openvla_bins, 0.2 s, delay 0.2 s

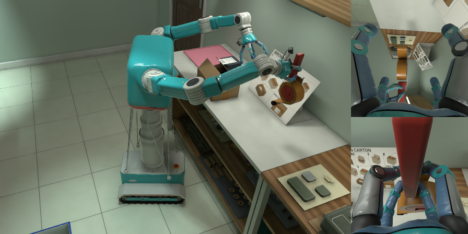R 529 -204 1378, 81 3 58, 5 99 -11, 27, tips 0 -18 123, 21 0 123, 0 22 123, -19 0 123. L 419 -317 1645, 30 96 3, 35 -13 93, 118, tips 0 66 123, 66 0 123, 0 -65 123, -66 0 123. Base. Camera 1112, 2 -79 -61

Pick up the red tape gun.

127 128 128 128 128 128 23 128 128 128 128 128 128 128 128 128 128 128 128 127 128 127 128 128 128 238 128 128 128 128 128 128 128 128 128 128 128 128 117 131 114
